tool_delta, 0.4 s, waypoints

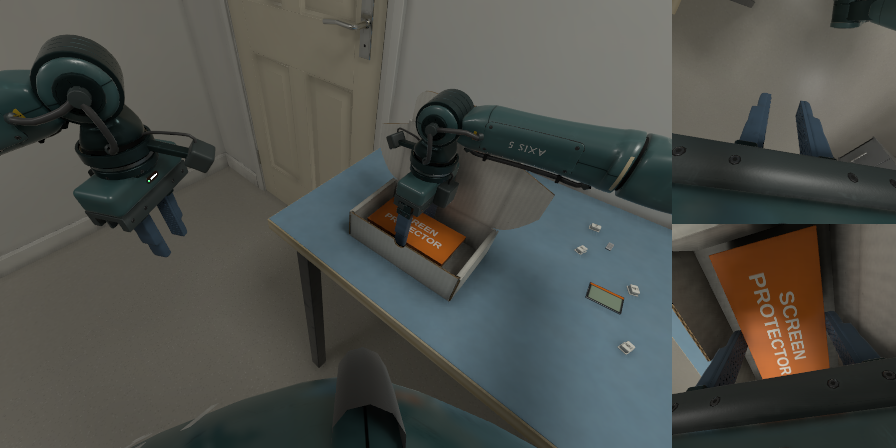R 146 414 400, 0 100 1, 69 0 73, 83. L -228 321 285, -1 100 -1, -24 -1 -97, 28. Base. Head 4 46. Camera 460, 0 72 70, 100 0 0

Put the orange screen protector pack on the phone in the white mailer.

R500500519500500500497 B500500500
